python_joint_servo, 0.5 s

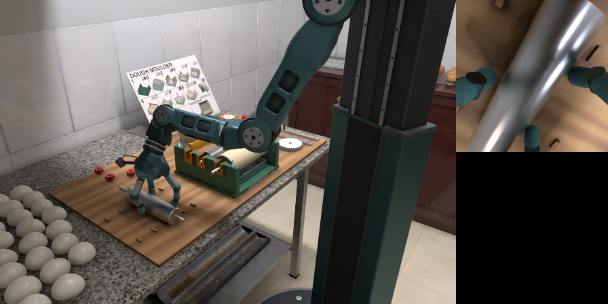R joints 51 19 77 38 -85 106, 403 -292 42, 0 0 -100, -92 -39 0, 84, tips 0 -50 153, 44 25 153, -43 25 153. Torso joints 705. Base. Camera 639 608 644, -42 -79 -44, -88 47 -1
arm.servo_j([0.892, 0.334, 1.349, 0.671, -1.478, 1.855])
arm.gripper.move(0.084)
arm.move_thumb(0.000, -0.050, 0.153)
arm.move_index(0.044, 0.025, 0.153)
arm.move_middle(-0.043, 0.025, 0.153)
torso.move(0.705)
base.move(0.000, 0.000, 0.000)

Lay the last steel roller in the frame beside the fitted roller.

arm.servo_j([0.892, 0.334, 1.345, 0.671, -1.473, 1.850])
arm.gripper.move(0.062)
arm.move_thumb(0.000, -0.038, 0.153)
arm.move_index(0.033, 0.019, 0.153)
arm.move_middle(-0.033, 0.019, 0.153)
